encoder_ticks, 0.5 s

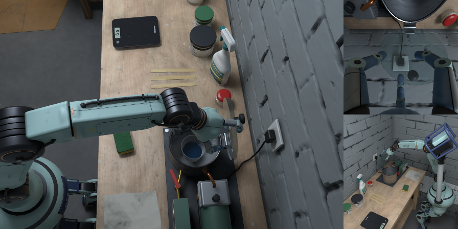R joints -10 13 79 -10 42 -46, 639 78 318, 61 0 -79, 39 87 31, 70, tips 0 -43 146, 37 21 146, -38 22 147. Torso joints 252. Camera 446 -225 1166, 4 40 -91, 100 -7 2
1939,2198,2951,1931,2522,1528,70,0,-43,146,37,21,146,-38,22,147,252

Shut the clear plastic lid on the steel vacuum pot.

1920,2081,3166,1895,2454,1583,70,0,-43,146,38,21,146,-38,21,146,252
